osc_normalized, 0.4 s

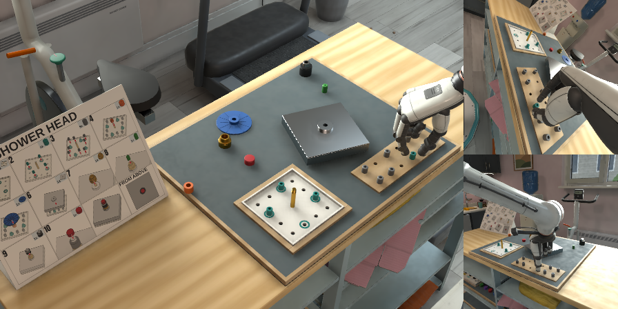R 448 -170 911, 0 0 -100, 71 71 0, 7, tips 21 46 176, 22 87 178, 9 62 105, -14 57 94, -30 55 84. Base. Camera -118 938 2008, 54 -48 -69, -67 -75 0

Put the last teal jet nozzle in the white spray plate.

[0.002, 0.002, -0.025, 0.000, 0.000, 0.000, 0.89, 0.000, 0.000, 0.000, 0.000, 0.000, 0.000, 0.000, 0.000, 0.000, 0.000, 0.000, 0.000, 0.000, 0.000, 0.000, 0.000, 0.000, 0.000]
